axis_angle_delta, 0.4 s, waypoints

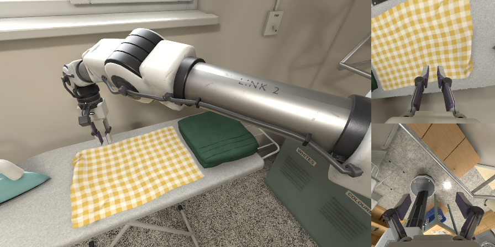R 563 -246 1331, 0 0 -100, 0 -100 0, 96. L 225 850 987, -11 -20 -97, -50 86 -12, 19. Camera -125 451 1461, 72 24 -64, 35 -94 4

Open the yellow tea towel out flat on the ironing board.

right position: 0.0 0.0 0.0; rotation: 0.97 -0.26 0.00 0.1
left position: -2.0 7.0 -3.8; rotation: 0.49 -0.86 0.10 28.0
